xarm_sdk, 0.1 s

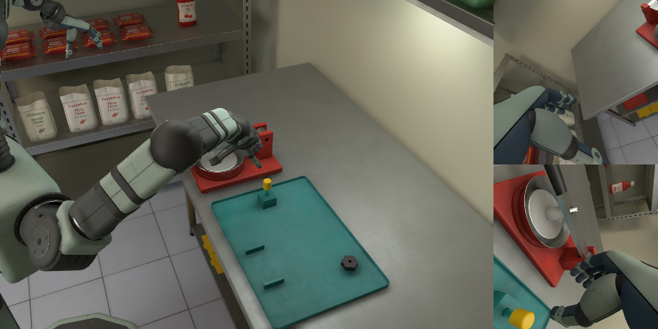R 604 -176 138, 37 -25 -89, 53 85 -2, 48, tips 12 9 105, 18 70 105, 4 69 106, -10 70 102. L 429 342 320, 0 0 -100, -100 0 0, 81, tips 13 10 103, 18 -89 104, 3 -89 105, -11 -90 102. Base. Camera -75 -874 915, 53 57 -64, 73 -68 -1
right.set_servo_cartesian([604.4, -175.8, 137.5, -178.9, 26.6, 148.6])
right.set_gripper_position(508)
right.move_thumb(12.2, 8.8, 104.6)
right.move_index(17.8, 69.7, 105.2)
right.move_middle(3.6, 69.4, 105.7)
right.move_ring(-10.4, 69.9, 102.0)
left.set_servo_cartesian([428.7, 342.5, 320.5, 179.9, -0.1, -90.0])
left.set_gripper_position(850)
left.move_thumb(12.6, 10.3, 103.3)
left.move_index(17.7, -89.0, 104.3)
left.move_middle(3.4, -89.5, 105.3)
left.move_ring(-10.5, -90.1, 102.1)
base.move(0.0, 0.0, 0.0)

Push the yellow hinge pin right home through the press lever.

right.set_servo_cartesian([601.0, -207.6, 127.6, -179.2, 33.2, 146.0])
right.set_gripper_position(507)
right.move_thumb(12.2, 9.1, 104.5)
right.move_index(17.8, 70.0, 105.0)
right.move_middle(3.6, 69.2, 105.7)
right.move_ring(-10.4, 69.9, 101.8)
left.set_servo_cartesian([428.6, 342.4, 320.6, 179.9, -0.1, -90.0])
base.move(0.0, -0.3, 0.0)
